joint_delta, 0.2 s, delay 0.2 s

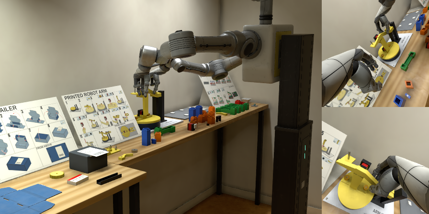R joints 60 10 -59 89 21 -87 81, 673 132 217, 3 15 -99, 100 -2 2, 23, tips 15 30 134, 26 69 136, 7 70 135, -11 44 65. L joints 24 92 -36 129 71 -43 21, 533 384 252, -1 0 -100, -86 52 0, 48, tips 13 -19 134, 25 -83 135, 7 -82 135, -11 -43 71. Torso joints 815. Base. Camera -759 2057 604, 57 -80 -20, -82 -58 0

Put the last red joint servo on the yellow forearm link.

R510509517525515475490499t500502500i500501500r500499505 L487462494531399467593515t499507500i500492500m500492500r500500500 B500500500
